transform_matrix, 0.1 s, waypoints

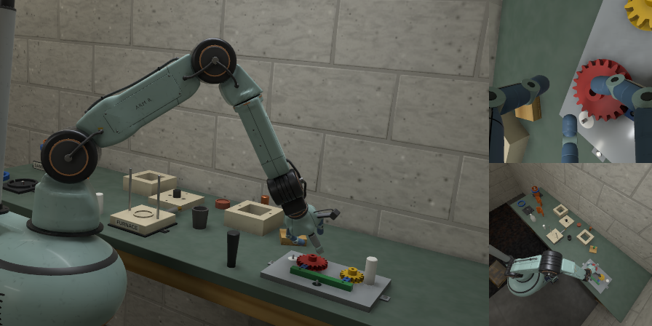R 471 -400 85, 67 -9 -74, -72 18 -67, 51, tips 0 -34 147, 28 17 146, -30 16 147. Base. Camera -798 -892 606, 84 49 -23, 51 -86 7
matrix: -0.193 -0.716 0.671 0.471 -0.980 0.180 -0.089 -0.400 -0.057 -0.674 -0.736 0.085; gripper: 0.051; thumb: 0.000 -0.034 0.147; index: 0.028 0.017 0.146; middle: -0.030 0.016 0.147
base: 0.000 0.000 0.000

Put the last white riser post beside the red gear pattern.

matrix: -0.198 -0.720 0.666 0.465 -0.979 0.185 -0.091 -0.371 -0.057 -0.669 -0.741 0.124; gripper: 0.052; thumb: 0.000 -0.033 0.147; index: 0.029 0.017 0.146; middle: -0.030 0.017 0.147
base: 0.001 0.001 0.000
